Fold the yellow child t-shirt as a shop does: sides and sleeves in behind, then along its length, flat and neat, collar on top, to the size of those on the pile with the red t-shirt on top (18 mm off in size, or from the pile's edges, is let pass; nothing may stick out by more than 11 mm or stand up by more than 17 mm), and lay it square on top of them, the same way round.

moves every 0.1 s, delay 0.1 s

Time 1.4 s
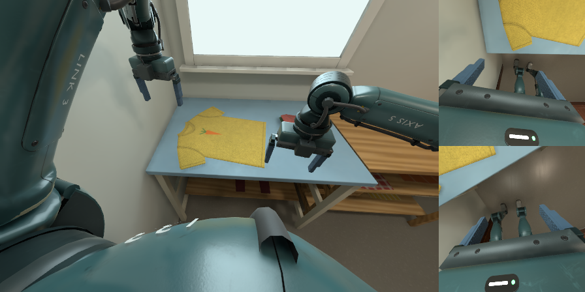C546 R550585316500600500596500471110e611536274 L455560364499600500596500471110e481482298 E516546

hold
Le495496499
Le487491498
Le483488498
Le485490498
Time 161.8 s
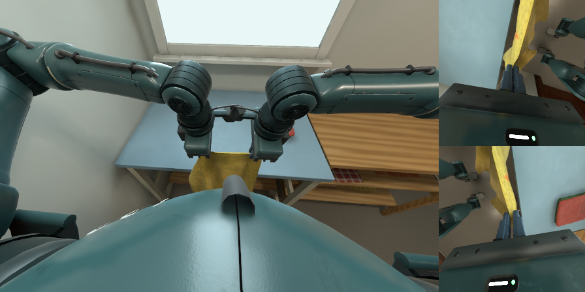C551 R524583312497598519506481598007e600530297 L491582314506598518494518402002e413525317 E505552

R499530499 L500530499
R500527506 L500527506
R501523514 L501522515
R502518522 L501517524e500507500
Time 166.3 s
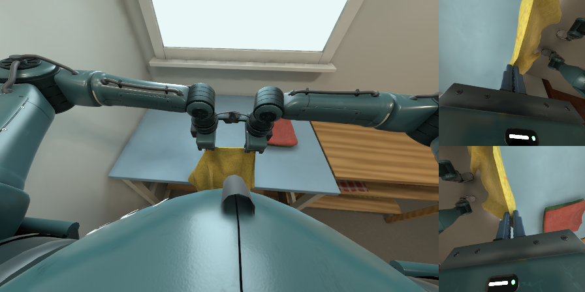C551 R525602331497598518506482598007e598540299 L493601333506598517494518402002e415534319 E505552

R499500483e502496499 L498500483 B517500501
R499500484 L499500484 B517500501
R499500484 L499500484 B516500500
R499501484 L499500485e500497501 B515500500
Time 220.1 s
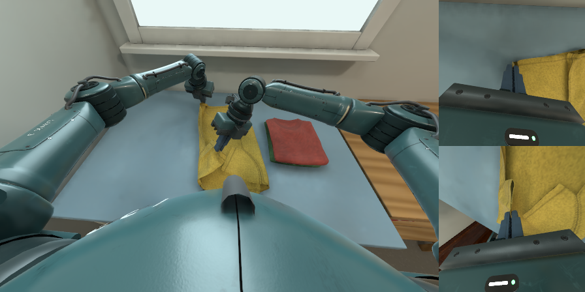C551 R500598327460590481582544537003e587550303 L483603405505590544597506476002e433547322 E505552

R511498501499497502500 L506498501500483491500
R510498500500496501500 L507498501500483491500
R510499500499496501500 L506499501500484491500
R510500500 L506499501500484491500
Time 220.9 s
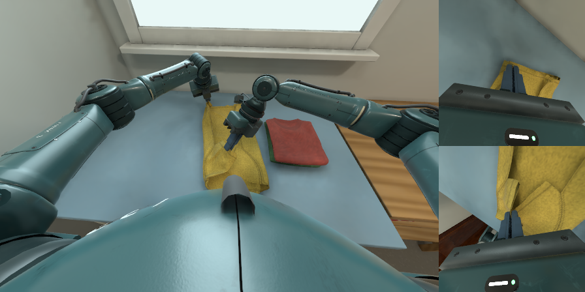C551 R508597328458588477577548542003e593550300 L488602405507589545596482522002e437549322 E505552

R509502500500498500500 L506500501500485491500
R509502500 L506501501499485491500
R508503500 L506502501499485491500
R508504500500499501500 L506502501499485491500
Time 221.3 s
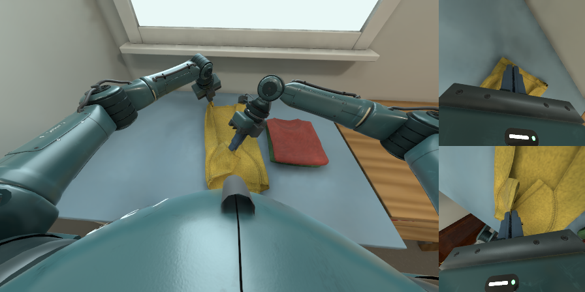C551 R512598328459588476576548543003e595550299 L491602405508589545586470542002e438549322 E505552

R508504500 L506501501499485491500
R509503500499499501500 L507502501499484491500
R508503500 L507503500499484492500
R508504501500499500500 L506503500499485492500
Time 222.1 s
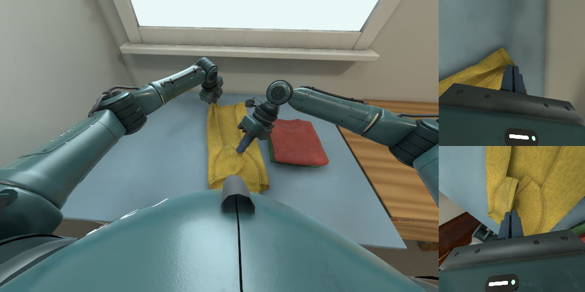C551 R518602327458587474574549545003e599552295 L496604406510588547550455574002e443553321 E505552

R507506499 L506505501499486492500e506500500
R505504500 L504503501500491495500
R502501500
hold
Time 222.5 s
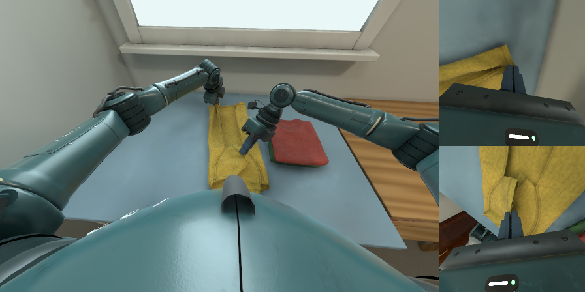C551 R521604327458587473573550546003e601553294 L498606406511587548532452581002e445553321 E505552

hold
hold
R502501500 L501501500499498499500
R504502500 L503503500499496498500
R506504500 L505504500499494497500
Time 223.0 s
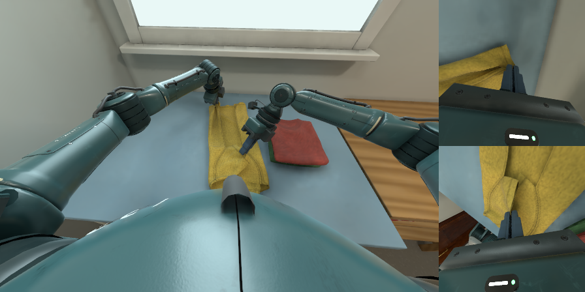C551 R521604327458587473573550546003e601553294 L498606406511587547531452582002e445553321 E505552

R507505500 L506505500499492496500
R509506500 L506505501499491495500
R510507500 L506506501499490495500
R509507501 L506507501499490495500
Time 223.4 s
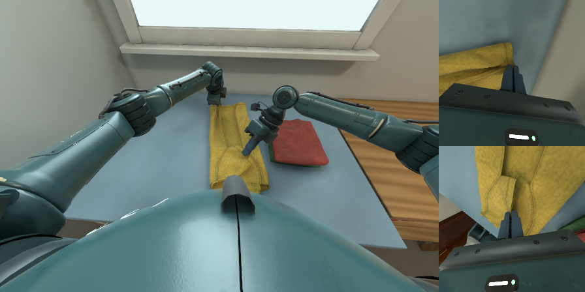C551 R523605327458587473573550546003e603554292 L500607406511588547522452585002e449554320 E505552

R508507501 L507507501499490494500
R507507501 L506506502499490494500
R506507500 L505505502499490495500
R505505500 L503504501499492496500
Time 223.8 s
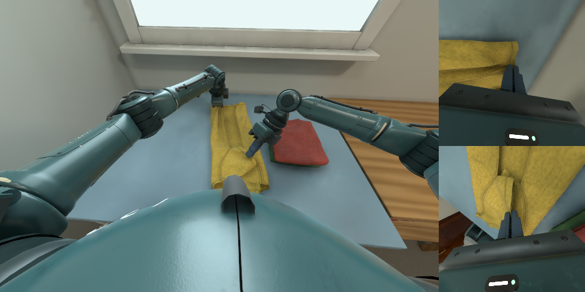C551 R527608327458587473573550546003e604555291 L503610407511588547503452588002e453554320 E505552

R504504501 L502503501499494497500
R502502501 L501502501500497498500
hold
hold
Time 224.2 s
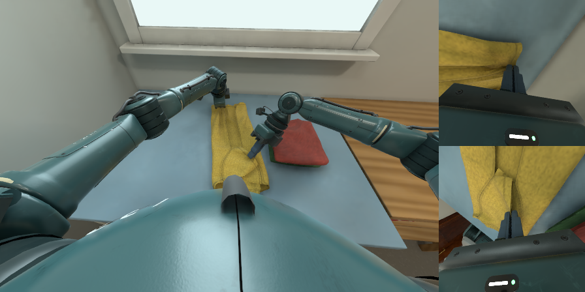C551 R529610327458587473573550546003e605556290 L504612407511588547493454588002e456554319 E505552

hold
hold
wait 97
R500501500500500499504 L499499500500499500510
R501501500 L499499501500499500505
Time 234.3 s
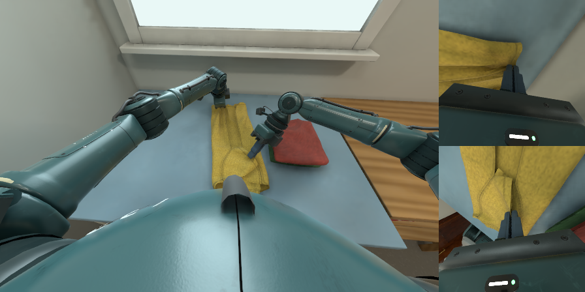C551 R529610327458587473573550546003e605555290 L504612407511588547493453588002e456555319 E505552

R501501500501500499504e500495502 L499499502500500501504
R501501501501500499500e501495501 L499499501
R501501501501500498504 L499499501500500501504
R501501501501499498500 L497499502
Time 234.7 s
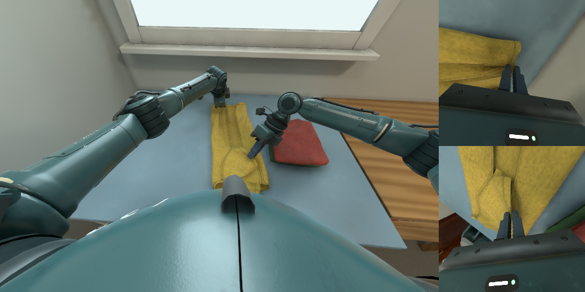C551 R529611328459588474574548547009e605554290 L503611407510588547494453588010e457554319 E505552

R501500501501499498504 L499499503500500501504
R502500501501500498500 L499499503
R502501501502500498500 L499500502501499501500
R503501501502500497500 L499500503502499500500
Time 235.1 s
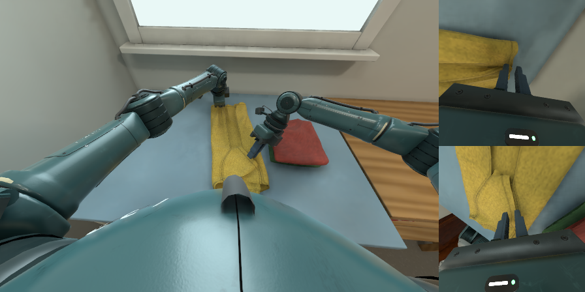C551 R530611328462589475575545548013e605554291 L503611408509588547494453588015e459553319 E505552

R503501502503500496500 L499500504503500500504
R503501503503500495500 L499500505503500500500
R504501503504500494500 L500500505504500500500
R504500503504500494500 L500500506504500499500
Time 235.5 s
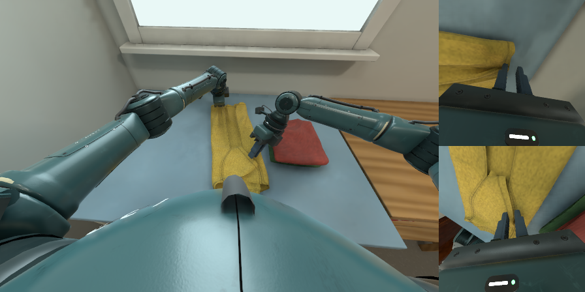C551 R531611329468592479578539550013e605552291 L503611410508586551493450586019e459553319 E505552

R505500504504500494500 L499500507505500499500
R506500505503500495500 L500499508506500499500
R507500505502500496500 L500500509507500499500
R508500506502500497500 L499499509508500499500
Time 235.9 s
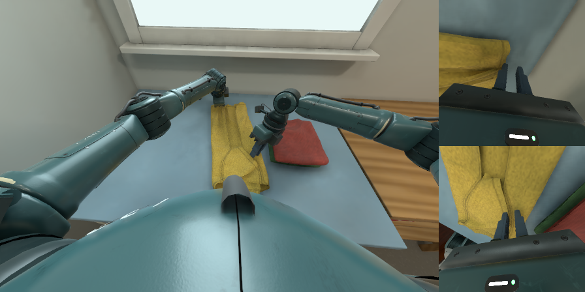C551 R534611331475595484580530551013e604551292 L503611413510581557493443582019e458555319 E505552

R508500506502501497500 L499499508508500499500
R507499504502501497500 L500498506506501500500
R505497502503502496500 L501497503504503502500
R503492501503503496500 L500492500503505504500
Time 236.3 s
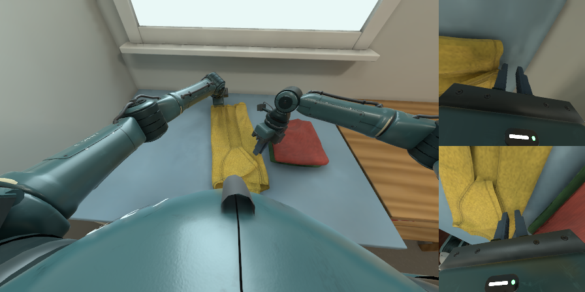C551 R537611333479597486582525551013e604549292 L503610416511576565493436576019e455556319 E505552

R502488500502504496503 L499487499502506505500
R501485500502505497500 L499484498501507506500
R501484500502505497505 L500484497499509507503e492489504
R500484499501506497500 L499485495497511509500
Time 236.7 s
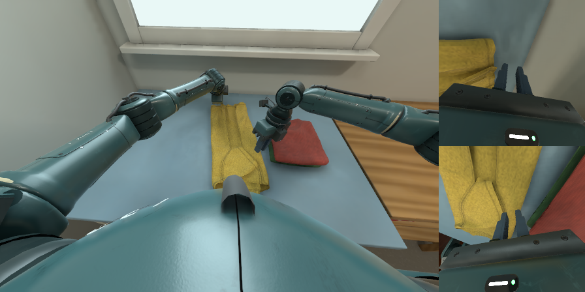C551 R537606333484598491586518547019e605547292 L502605415511575566505434575019e452555320 E505552

R500484497501507497503 L498485494496514511500
R499486495501507497500 L498486492496514512500
R499485495501506497503 L498486492496513511500
R498486494501506498500 L498487491496512510500
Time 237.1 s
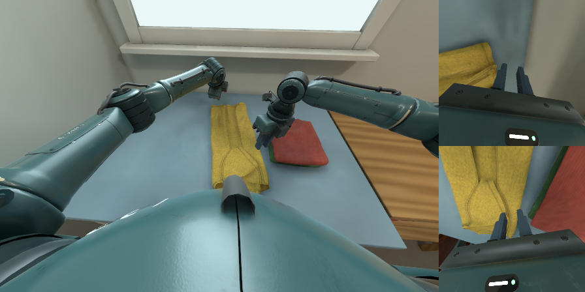C551 R537600332488599494591513539025e606543292 L502599413511579560529440574022e449551321 E505552

R498487494501506498503 L497487491497511509503
R499488494500505498500 L497488491497510508500
R499489494500504498500 L498490492497509507500
R498490494500503499500 L498491493497508506500
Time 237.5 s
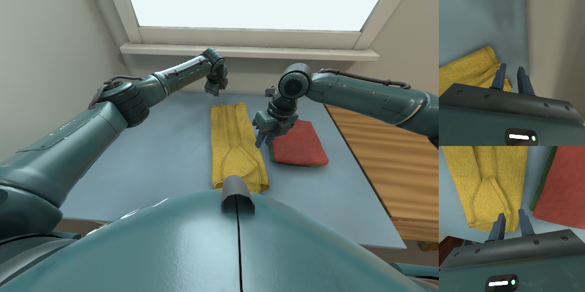C551 R537594329490599496594510531029e606541293 L500594409509583555548448571025e446548322 E505552

R498492495501503499500 L498492494498506505500
R499495497 L499495497499504503500
L500498499
L500500500500500500500
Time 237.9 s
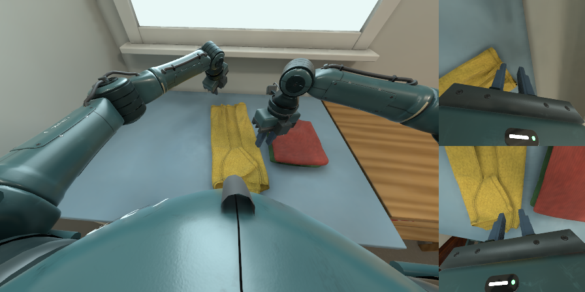C551 R536591328492600498596509528029e606539293 L500591407509585552556453568025e445545322 E505552

L500500500
hold
R500500500500500500503 L500501500500500500497
L499505499
R499500499499501499504 L498510498500501501495
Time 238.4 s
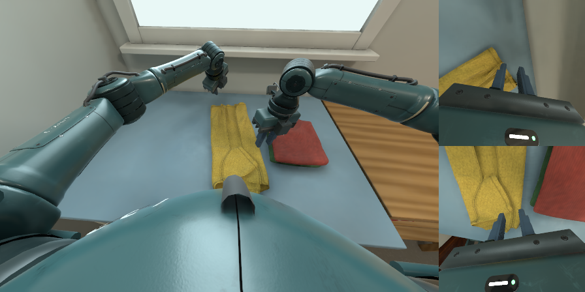C551 R536591327491600497595509528031e606539293 L500591407509585552556452568022e445546322 E505552

R498500498 L496513497501501501500
R497501497499501499500 L496515497501502501497
R497501497 L496516497
R497501497499501499505 L496516497501502501496e493506499
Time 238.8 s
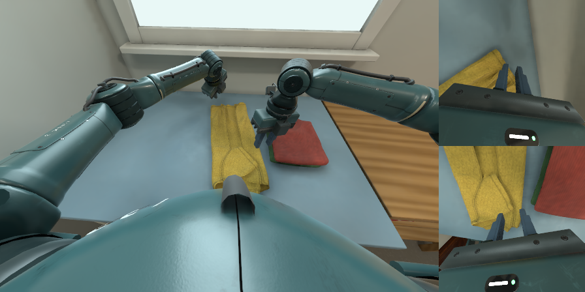C551 R535592327493600496596508527033e605539293 L498597406509584553558453566016e442548322 E505552

R497500497499501498500 L497517497501502501500e493506498
R497500496499501498503 L497517498501502501497e495507498
R497501496499501499500 L497516499502502501500e495507498
R497502496499502499504 L498516499502503501500
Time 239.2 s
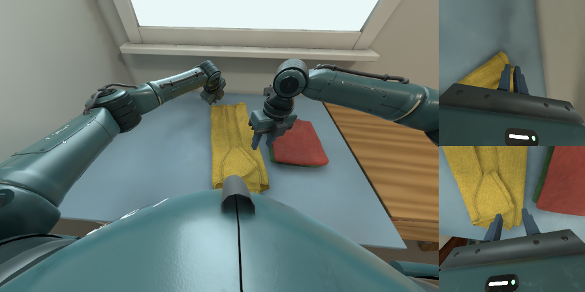C551 R534592325495600495597506525041e604539295 L497603405509584554560452564009e440551321 E505552

R496502495499502498500 L500515500
R496502495499501498503 L501513501501501500492
R495502495499501498500e495496504 L503511503501501499500
R495502495498502498504 L504511504501501498500
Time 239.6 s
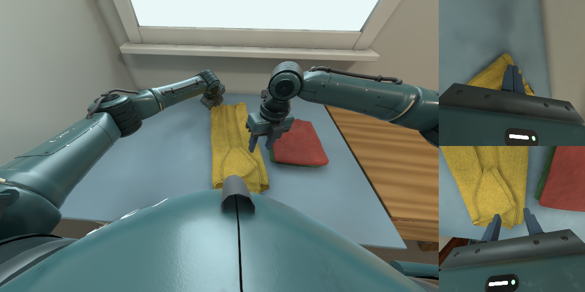C551 R532593323497600494597504523048e602539296 L497609405510582556562451561000e440554321 E505552

R495502496498502498500 L505507504
R495503496498502498504 L506503504501500498500
R495504495499502498500 L510500503501501498500
R495504494499502498505 L512500502500501498500
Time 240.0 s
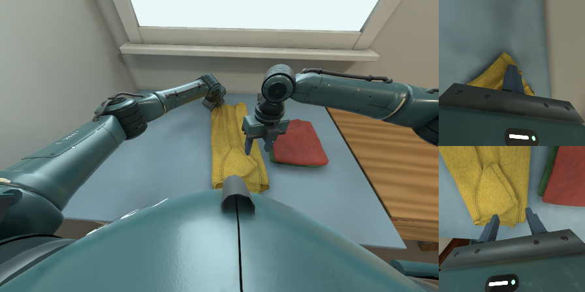C551 R530594322500600491598502520056e600538298 L499612407513582556561449560000e442556320 E505552

R495504494498502498500 L514500501500501498500
R494503495498502498507 L515500501
R493504495497502499500 L515501501501500499500
R493505494497502500507 L516500501501500498500
